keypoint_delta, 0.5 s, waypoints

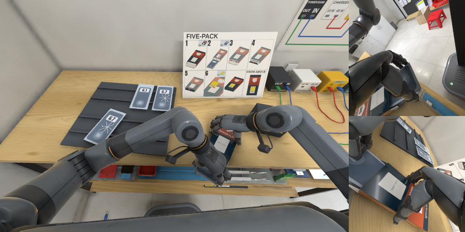R 207 508 285, 4 100 6, -84 0 54, 96, tips 17 -14 122, 29 102 125, 6 100 125, -17 99 121. L 118 513 144, 3 100 4, -84 0 54, 83, tips 17 3 124, 28 -97 125, 6 -97 125, -13 -42 57. Base. Head -4 53. Camera 534, 0 80 61, 100 0 0

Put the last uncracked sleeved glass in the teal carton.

R500504500490499506512500494t501514504i502496501m499499500r497499500 L519504528512499494489499509t501486501i500507501m500507500r500500500 B500500500
